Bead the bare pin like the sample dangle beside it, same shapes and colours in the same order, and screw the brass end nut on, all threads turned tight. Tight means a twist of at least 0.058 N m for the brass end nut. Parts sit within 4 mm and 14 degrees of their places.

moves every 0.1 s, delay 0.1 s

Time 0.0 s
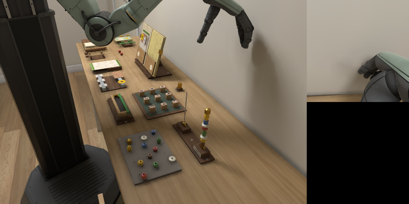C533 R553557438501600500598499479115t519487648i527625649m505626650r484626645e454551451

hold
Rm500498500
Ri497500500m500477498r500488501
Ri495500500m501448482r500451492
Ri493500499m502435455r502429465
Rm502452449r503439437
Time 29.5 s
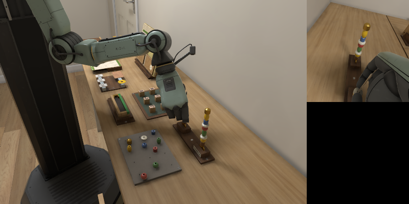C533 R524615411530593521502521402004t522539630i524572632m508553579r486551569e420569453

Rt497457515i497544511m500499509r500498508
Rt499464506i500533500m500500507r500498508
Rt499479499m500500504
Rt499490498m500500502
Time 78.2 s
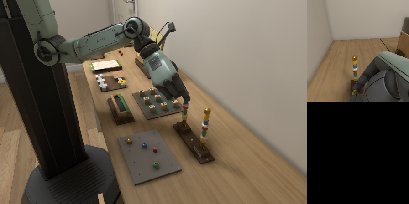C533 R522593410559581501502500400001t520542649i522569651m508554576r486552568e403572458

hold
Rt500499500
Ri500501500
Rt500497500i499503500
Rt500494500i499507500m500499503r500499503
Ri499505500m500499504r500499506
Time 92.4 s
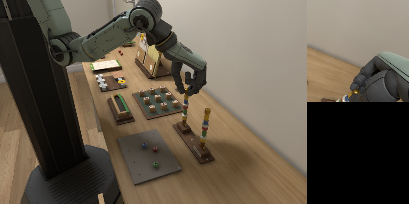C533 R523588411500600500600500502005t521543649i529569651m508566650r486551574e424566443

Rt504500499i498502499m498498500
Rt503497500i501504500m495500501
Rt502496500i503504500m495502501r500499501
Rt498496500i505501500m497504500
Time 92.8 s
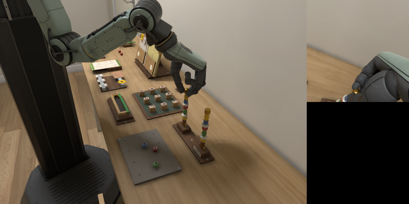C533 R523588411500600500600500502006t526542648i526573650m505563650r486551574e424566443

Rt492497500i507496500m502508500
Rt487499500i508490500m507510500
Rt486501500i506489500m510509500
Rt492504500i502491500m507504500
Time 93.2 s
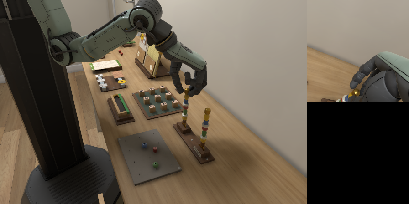C533 R523588411500600500600500502013t519539648i535571651m505571650r486550575e424566443

Rt499509499i497493499m504497499
Rt504513498i494493498m501492498
Rt507511498i495497498m499490497
Ri497498499
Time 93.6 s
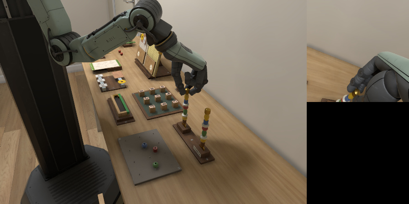C533 R523588411500600500600500502003t512545648i535561650m513572649r486550575e424566443

Rt507508498i497499499m498492498
Rt507508498i497499499m497492498
Rt508509497i496499498m497491498
Rt508510497i496498498m496491498
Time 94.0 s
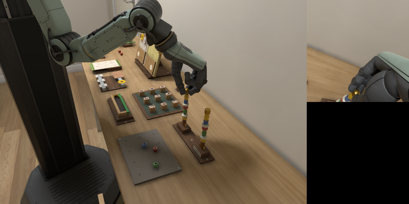C533 R523588411500600500600500502004t515544648i532565651m512570650r486550575e424566443

Rt508510497i496498498m496491498
Rt507511496i496497498m497491498
Rt507512496i496496498m498492498
Rt505501499i497501499m499497500
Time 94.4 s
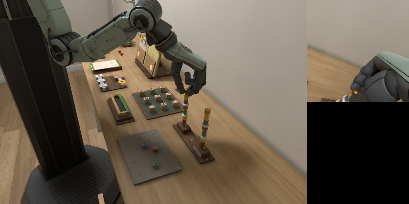C533 R523588411500600500600500502005t521543649i529570651m507565650r486550575e424566443

Rt503498500i500502500m496501501
Rt502496500i502503500m495503501
Rt500496500i504502500m496504500
Rt494496500i506498500m500507500
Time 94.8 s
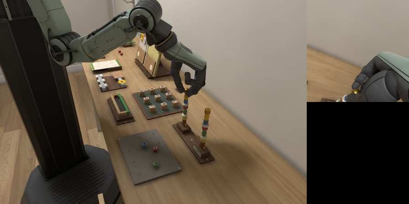C533 R523588411500600500600500502008t527542648i527574651m504564650r486550575e424566443

Rt488498500i508493500m506509500
Rt485501500i507489500m509510500
Rt490503500i504490500m508506500
Rt497507499i499492499m505499499
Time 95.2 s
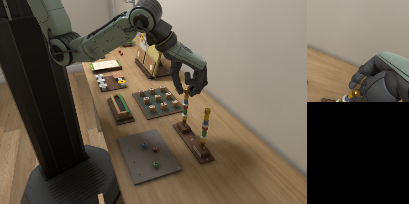C533 R523588411500600500600500502013t516539648i536569651m507573650r486550575e424566443

Rt503511498i495493498m502493498
Rt505513498i494494498m500491498
Rt506509499i496498499m499492498
Rt506508498i497499499m498492498
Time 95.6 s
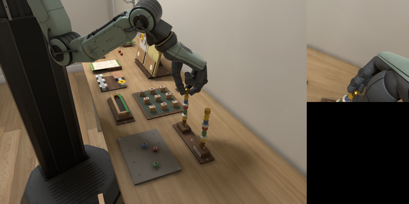C533 R523588411500600500600500502002t513545648i534561650m513572649r486550575e424566443

Rt507508498i497499499
Rt507509497i497499498m497492498
Rt507509497i496498498m496492498
Rt507510496i495498497m496491498
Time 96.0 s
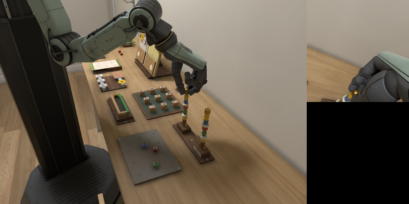C533 R523588411500600500600500502004t516544649i532565651m512570650r486550575e424566443

Rt507511496m496491498
Ri496496498
Rt505512496i497495498m499493498
Rt504500500i499502500m498499500
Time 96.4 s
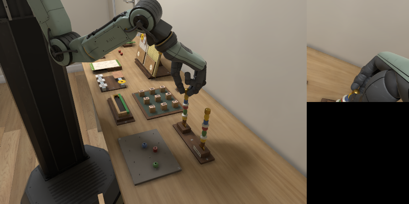C533 R523588411500600500600500502005t523543648i528570650m507564650r486550575e424566443

Rt504497500i501504500m495500501
Rt502496500i503504500m495502501
Rt497496500i505500500m498505500
Rt490497500i508495500m504509500
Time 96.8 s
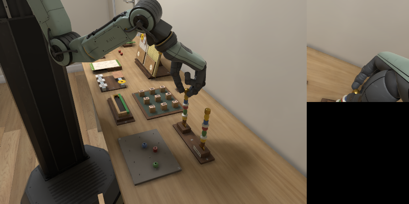C533 R523588411500600500600500502008t527541648i528574650m502564650r486550575e424566443

Rt486499500i508490500m508510500
Rt487501500i505490500m509508500
Rt494505499i501491499m506502499
Rt500510498i496493498m503495498
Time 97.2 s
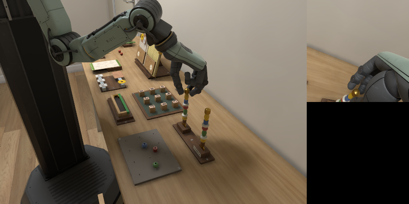C533 R523588411500600500600500502012t514539648i537566651m509574650r486550575e424566443

Rt504513498i494494498m501491498
Rt506510499i495497499m499491498
Rt506508499i497499500
Rt507508498i497499499m498492498
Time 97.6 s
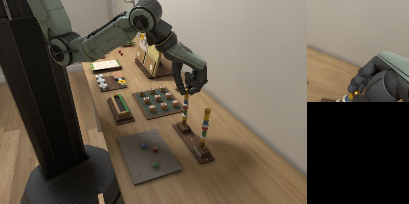C533 R523588411500600500600500502002t513545648i534562650m513571649r486550575e424566443

Rt508508497m497492497
Rt508509497i496499498m496491498
Rt508510497i496498498
Rt508511497i495498498m496491499
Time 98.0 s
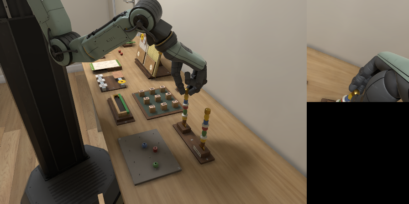C533 R523588411500600500600500502005t516543648i532566651m511569650r486550575e424566443

Rt507511497i496497498m497491498
Rt506512496i496496497
Rt505501499i498501499m498498499
Rt503498499i501502499m496501500
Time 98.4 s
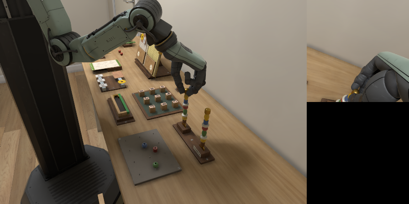C533 R523588411500600500600500502004t524543649i527571651m507563649r486550575e424566443

Rt502496500i502503500m495502501
Rt499496500i504501500m497504501
R500500500t493496500i507497500m502508500
Rt487498500i509492500m507511500
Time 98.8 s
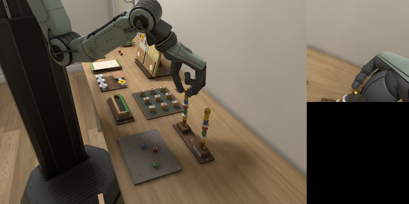C533 R523588411500600500600500502009t527541648i528575650m502564650r486550575e424566443

Rt486501500i507489500m509510500
Rt491503500i502491500m507505500
Rt498508499i498492499m504498499
Rt503512498i494493498m502492498
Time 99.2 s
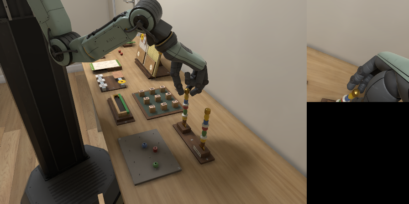C533 R523588411500600500600500502011t512540648i538565651m511575650r486550575e424566443

Rt505513498i494494498m500491498
Rt506508498i496498499m499492498
Rt507508498i497499499m498492498
Rt508508498i498499499m497492498
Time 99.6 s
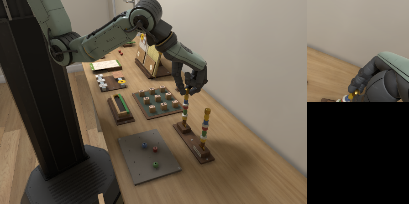C533 R523588411500600500600500502002t513545648i533562650m513572649r486550575e424566443

Rt508509497i497499498m496492498
Rt507510497i496499498m496492498
Rt507510497i495498498m496491498
Rt506511497i495497498
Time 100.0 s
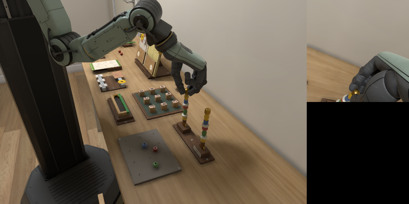C533 R523588411500600500600500502005t518544648i531567650m510568649r486550575e424566443

Rt506511497i496496498m498492499
Ri497495498
Rt504499499i500502499m497499500
Rt503496500i502504500m495501500
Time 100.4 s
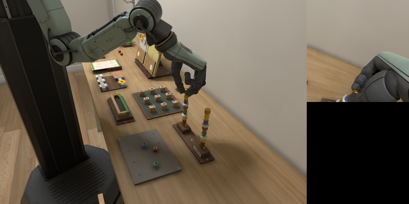C533 R523588411500600500600500502004t525544649i526571651m507563650r486550575e424566443

Rt501496500i503503500m495503500
Rt496496500i506499500m499506500
Rt489497500i508494500m505509500
Rt485500500i508490500m509510500
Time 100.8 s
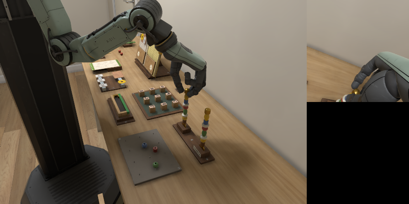C533 R523589411500600500600500502011t526540648i530574650m502566650r486550575e424566443

Rt488502500i504490500m509507500
Rt495506499i500492499m506501499
Rt502510498i495493498m503494498
Rt505513497i494494498m500491498
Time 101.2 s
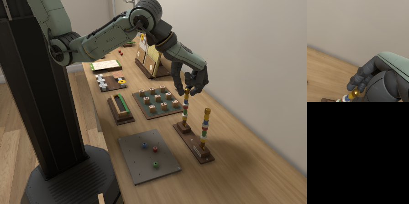C533 R523588411500600500600500502009t511541648i537563651m512575650r486550575e424566443

Rt506509498i496498499m499491498
Rt507508498
Ri497499499m497493498
Rt508509498i497499499m497492498
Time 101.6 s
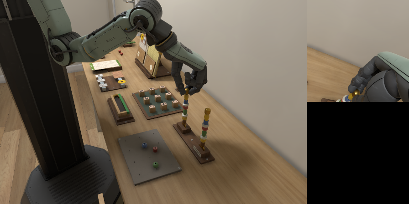C533 R523588411500600500600500502003t514544648i533562650m513571649r486550575e424566443

Rt508510497i496499498m496492498
Rt509510497i496499498m496491498
Rt508511497i495498498
Rm497491498
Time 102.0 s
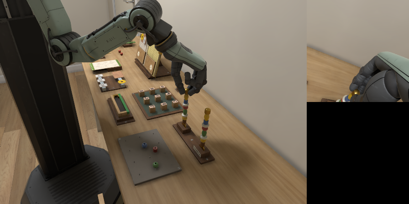C533 R523588411500600500600500502006t518543648i530567650m510568650r486550575e424566443

Rt505512496i496496498m498492498
Rt504501499i499502499m497497500
Rt504498499i501505499m495500500
Rt503496500i503504500
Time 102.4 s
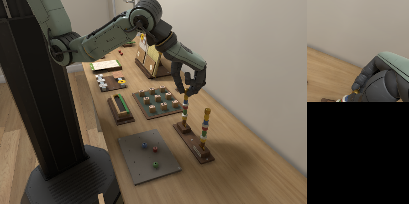C533 R523589411500600500600500502005t525543648i526571650m506564650r486550575e424566443

Rt498496500i505501500m498504500
Rt492496500i507496500m503508500
Rt486499500i508491500m507510500
Rt486501500i506490500m509509500
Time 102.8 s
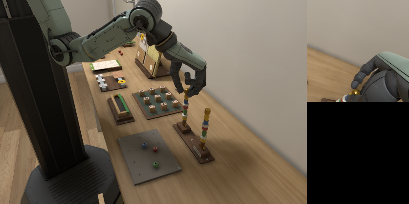C533 R523588411500600500600500502012t524539648i532573650m503567650r486550575e424566443

Rt492504500i502491500m507504500
Rt499509499i497493499m504497499
Rt504513498i494493498m501492498
Rt507511498i495497499m499490498
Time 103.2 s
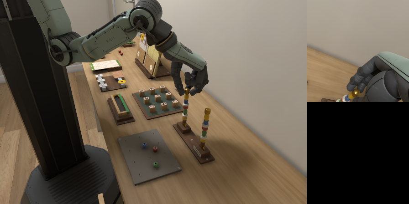C533 R523588411500600500600500502007t512542648i537562650m512574649r486550575e424566443

hold
Rt507508498i497499499m498492498
Rt507509498i497499499m497492498
Rt508509497i496499499
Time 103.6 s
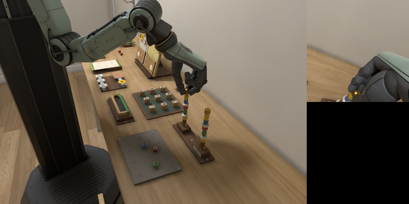C533 R523588411500600500600500502003t514544648i533563650m512571650r486550575e424566443

Rt508510497i496498498m496492498
Rt508510497i496498498m496491498
Rt507511496i496497497m497491498
Rt506512496i496496498m498491498
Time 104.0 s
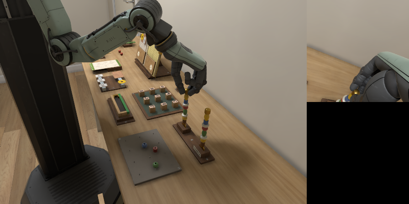C533 R523588411500600500600500502006t519543649i530568651m508567650r486550575e424566443

Rt504501500i498502500m498497500
Rt504499500i500503500m496499500
Rt504497500i502505500m495501500
Rt501497500i503503500m496502500
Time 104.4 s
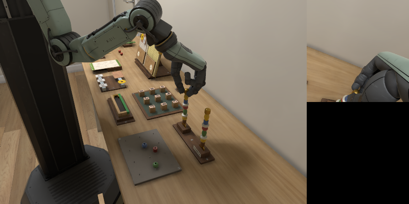C533 R523588411500600500600500502006t525542649i527572651m505564650r486550575e424566443

Rt495496500i506498500m501506500
Rt488498500i508492500m506510500
Rt485500500i507489500m509510500
Rt489503500i504491500m508506500
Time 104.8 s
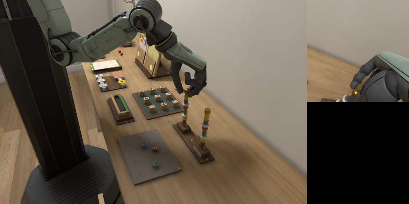C533 R523589411500600500600500502012t522539649i533572651m504569650r486550575e424566443

Rt496507499i499492499m505499499
Rt503511498i495493498m502493498
Rt505513497i494494498m500491498
Rt506509498i496498499m499492498
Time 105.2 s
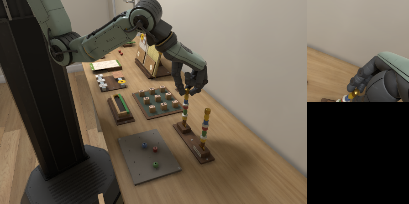C533 R523588411500600500600500502003t512544648i535561650m512573649r486550575e424566443

Rt507508498i497499499
R499500500i497499499m498493498
Rt508509497i497499499m497492498
Rt508509497i496499498m496492498
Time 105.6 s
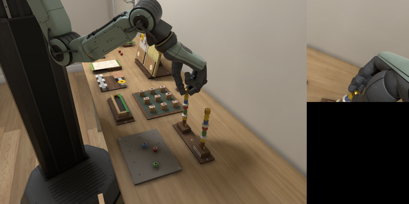C533 R523589411500600500600500502004t514544648i533564651m513570650r486550575e424566443

Rt509510497i496498498m496491498
Ri495497497m496491498
Rt507512497i496496498
Rt505512496i497496498m498492498
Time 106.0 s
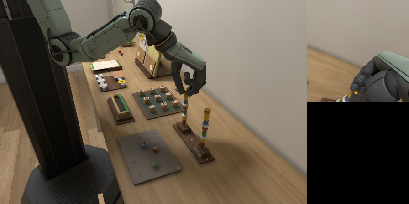C533 R523589411500600500600500502006t521543649i529569650m508566650r486550575e424566443

Rt504501499i500503500m498498500
Rt503497499i502505500m495500500
Rt502496500m495502500
Rt497496500i505500500m498505500
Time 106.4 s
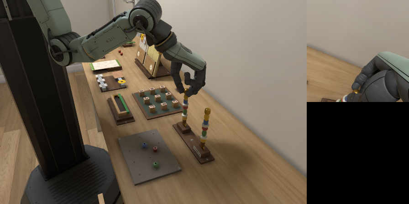C533 R523589411500600500600500502006t526543648i527573650m505563650r486550575e424566443

Rt491497500i508495500m504509500
Rt486499500i509490500m509510500
Rt487501500i505490500m509509500
Rt493505500i500491500m506502500
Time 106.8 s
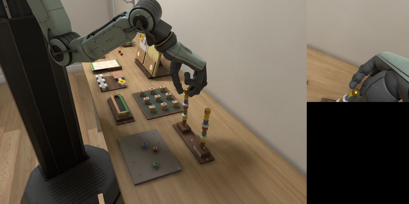C533 R523589411500600500600500502013t519539648i536570651m506572650r486550575e424566443

Rt500510499i496493499m503495499
Rt504513498i494493498m501491498
Rt507510498i495497498m499491497
Ri497499499m499492498
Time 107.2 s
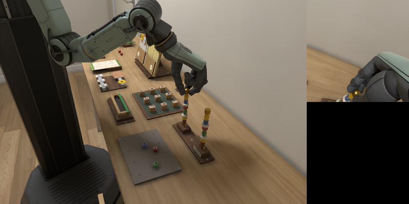C533 R523589411500600500600500502002t513545648i535561650m513572649r486550575e424566443

R500500500t507508498i497499499m498492498
Rt507508497i497499499m497492498
Rt508509497i496499498m496492498
Rt508510497i496498498m496491498
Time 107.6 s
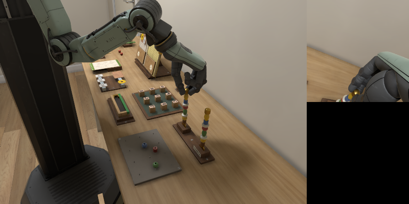C533 R523589411500600500600500502004t515544648i532565651m512570650r486550575e424566443

Rt508511497i495498498m496491498
Rt507512496m497491498
Rt506512496i496496497m498492498
Rt504501499i498501499m498498500
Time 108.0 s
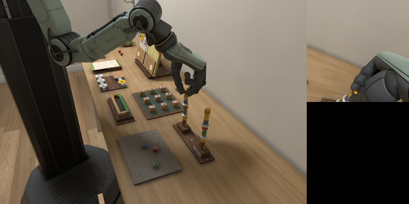C533 R523589411500600500600500502006t521543649i528571651m507565650r486550575e424566443

Rt503498500i501502500m496501501
Rt502496500i502503500m495502501
Rt499496500i504501500m496504501
Rt493496500i507497500m501508500
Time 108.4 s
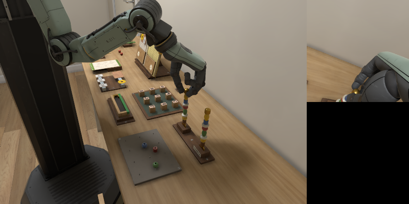C533 R523589411500600500600500502007t527542648i528574651m503563650r486550575e424566443

Rt487498500i509492500m507510500
Rt486501500i507489500m510510500
Rt491503499i502491499m508505499
Rt498508499i498492499m504498499
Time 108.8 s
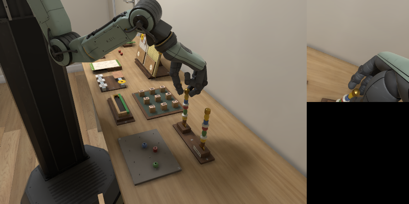C533 R523589411500600500600500502013t515539648i537568651m508573650r486550575e424566443

Rt503512498i494493498m501492498
Rt505513498i494494498m500491498
Rt506508499i496498499m499492498
Rt507508498i498499499m498492498
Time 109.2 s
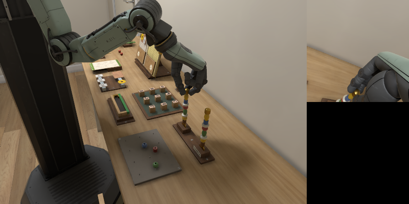C533 R523589411500600500600500502002t513545648i534561650m513572649r486550575e424566443

Rt508508498i498500499m497492498
Rt508509497i497499498m496492498
Rt507509497i496499498m496492498
Rt507510497i495498498m496491498
